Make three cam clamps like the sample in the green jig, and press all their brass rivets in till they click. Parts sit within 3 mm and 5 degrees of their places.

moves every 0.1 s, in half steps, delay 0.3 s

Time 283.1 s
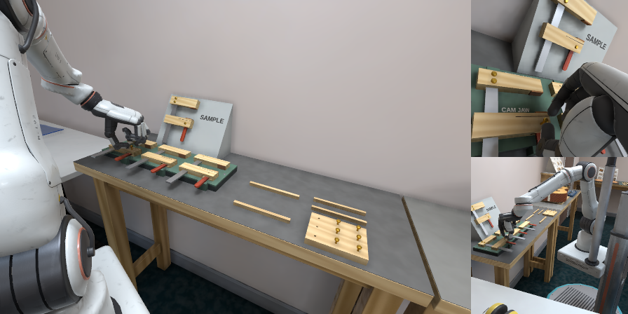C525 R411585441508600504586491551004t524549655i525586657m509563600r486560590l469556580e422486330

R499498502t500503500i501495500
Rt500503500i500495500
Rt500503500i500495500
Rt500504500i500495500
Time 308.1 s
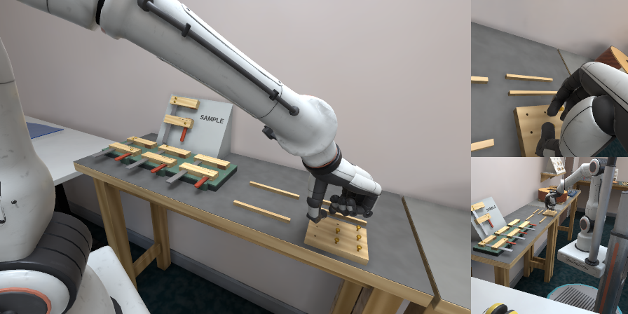C525 R560585354507600505590492542002t524550655i526585657m509562606r486557594l470555585e437480304

hold
hold
hold
R500500500
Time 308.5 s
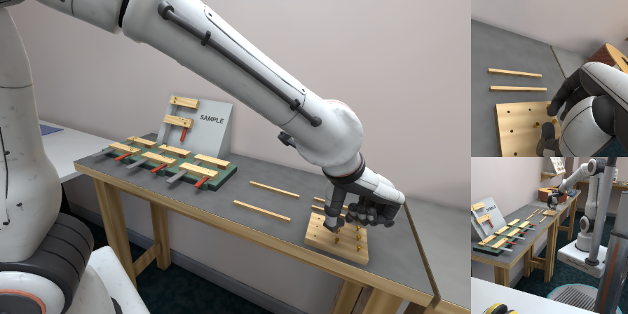C525 R566586349507600504591491542002t524550655i526585657m509562606r486557594l470555585e442481305

hold
R498502500
R499506502500500498500
R497514505
R495524505
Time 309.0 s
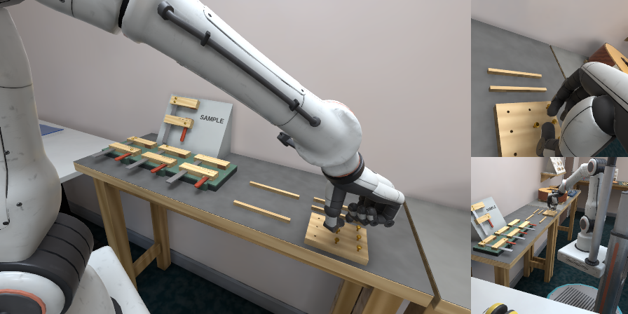C525 R566586349508600504591491542002t524550655i526585657m509562606r486557594l470555585e442481305

R495530505
R497528503
R500522500
R500516498
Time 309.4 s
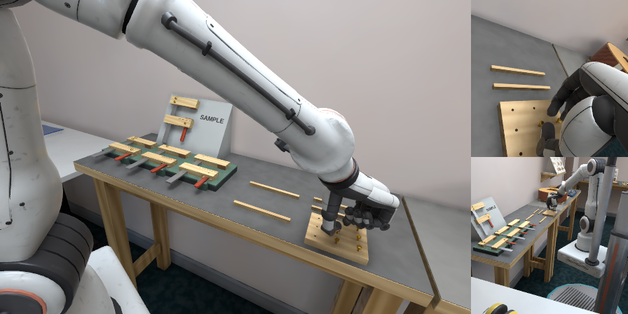C525 R566590350508600504590491542002t524550655i526585657m509562606r486557594l470555585e444481305

R498508499
R498504500
hold
Rt500503501i500497500
